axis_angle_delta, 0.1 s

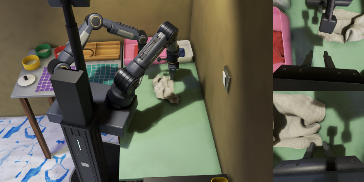R 483 -360 13, -3 0 -100, 95 30 -3, 28. L 456 -199 106, 4 -12 -99, -96 -26 0, 33. Base. Camera -1072 -673 1368, 69 25 -68, 29 -95 -6

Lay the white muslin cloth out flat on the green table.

right position: -0.3 -0.1 -0.2; rotation: 0.01 0.99 -0.14 0.4; gripper: 2.4
left position: 0.0 0.0 0.0
base: 0.0 0.0 0.0
